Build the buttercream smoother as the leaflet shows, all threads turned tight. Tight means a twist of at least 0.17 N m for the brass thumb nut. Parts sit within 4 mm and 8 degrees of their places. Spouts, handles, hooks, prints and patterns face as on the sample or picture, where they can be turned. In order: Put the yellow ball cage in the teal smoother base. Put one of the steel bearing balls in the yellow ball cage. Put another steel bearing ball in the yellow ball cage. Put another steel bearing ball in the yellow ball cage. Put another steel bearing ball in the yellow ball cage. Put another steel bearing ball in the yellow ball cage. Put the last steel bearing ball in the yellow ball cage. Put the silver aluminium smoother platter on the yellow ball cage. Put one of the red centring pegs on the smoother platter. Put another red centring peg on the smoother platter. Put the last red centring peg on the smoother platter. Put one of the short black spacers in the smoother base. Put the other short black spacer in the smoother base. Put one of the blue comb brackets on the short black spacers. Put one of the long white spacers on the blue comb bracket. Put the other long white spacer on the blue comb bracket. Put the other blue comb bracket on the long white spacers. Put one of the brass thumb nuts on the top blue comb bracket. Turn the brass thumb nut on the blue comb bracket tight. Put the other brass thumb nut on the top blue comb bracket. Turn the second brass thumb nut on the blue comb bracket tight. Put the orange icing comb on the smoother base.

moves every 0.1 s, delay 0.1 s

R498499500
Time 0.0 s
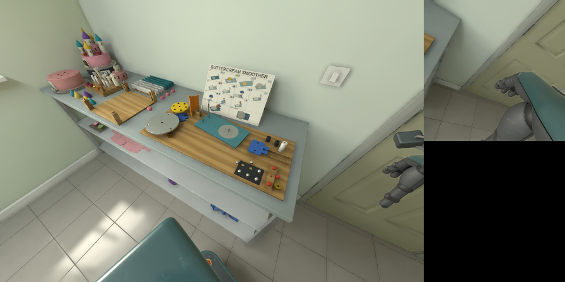C547 R611586291500600501570500571096t515488623i521606624m504606625r487607622l472604602e613575202 E545547

Rt500499499i500502499
Rt500492497i500509496m500505498r500503499
Rt498485492i500517490m500513493r500510495l499505497
Rt499481487i500522484m500518487r500515490l499511492
Rt500484487i500517487m500517486r500516488l498517485
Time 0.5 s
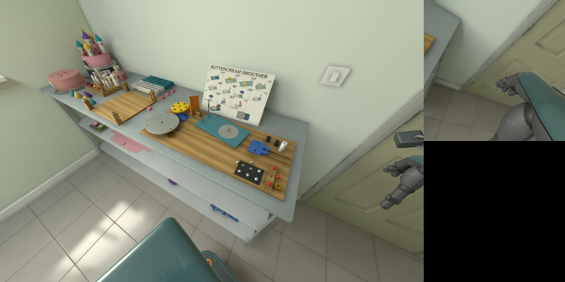C547 R611585291500600501570500571096t515480620i521612621m504612623r487611620l472606601e613575202 E545547

Ri500509491m500512490l499513488
Rt501495495i500504495r500508493
Rt501498498i500501498r500506495l499505495
Rr500504497l499503496
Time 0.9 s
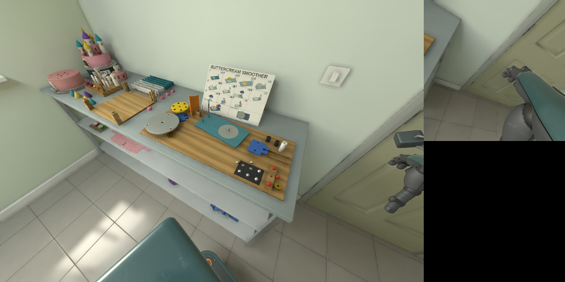C547 R611585291500600501570500571096t515464607i521629608m504630609r487627608l470622587e613575202 E545547

B500502503
B500506511
B499512522
B499519534
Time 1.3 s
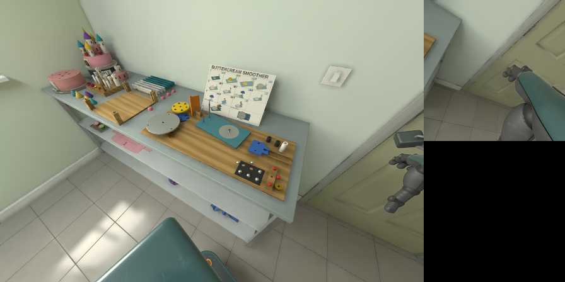C547 R611586291499600501570500571096t515463606i521630607m504630608r487631605l470623586e613575204 E545547

B498526545
B497532555
B496537564
B496540571
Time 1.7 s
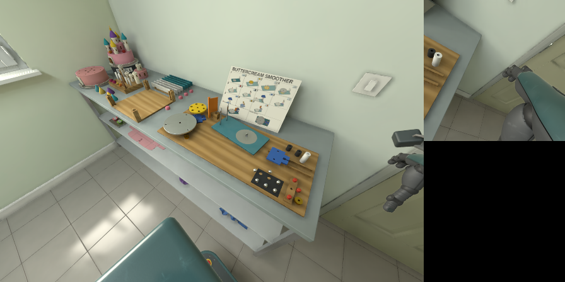C547 R610586291499600501570500571096t515463606i521630607m504630608r487631605l470623586e613575203 E545547

B496543577
B495546581
B494548585
B494549586
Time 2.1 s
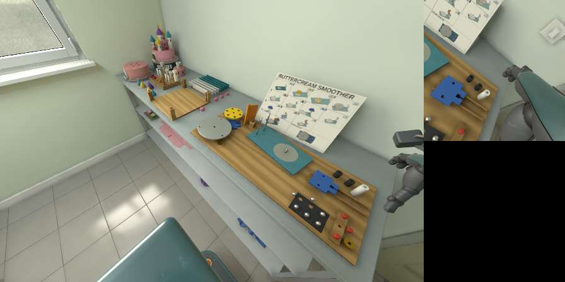C547 R611586291499600501570500571096t515463606i521630607m504630608r487631605l470623586e613575202 E545547

B494548586
B494547584
B495545581
R499500499 B495543576
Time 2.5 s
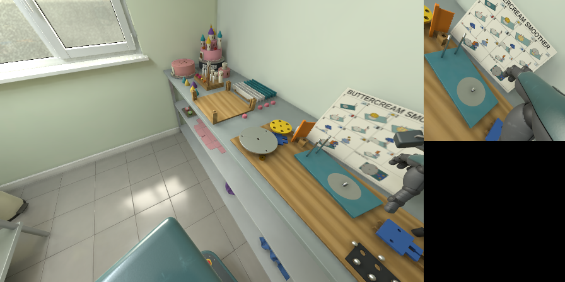C547 R611585290500600500570500571096t515463606i521630607m504630608r487631605l470623586e613575201 E545547

B496539570
B496535562
B498530553
B498525543
